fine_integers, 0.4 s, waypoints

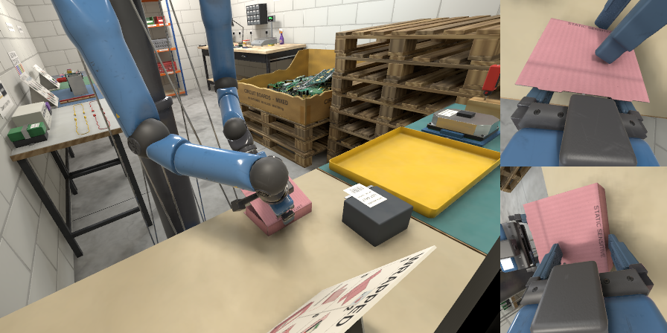R 425 -65 60, -24 55 -80, 80 -36 -49, 90. L 358 -9 39, 61 -27 -75, -41 -91 -1, 94. Base. Camera 695 -548 504, -51 70 -50, 84 54 -9
42534,-6456,6003,-21660,-12381,-904,9009,35848,-874,3939,27427,-5946,10499,9388,0,0,0

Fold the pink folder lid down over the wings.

42516,-6460,5942,-21654,-12324,-841,9014,35713,-724,3430,27483,-5825,10247,9400,3,-14,-2
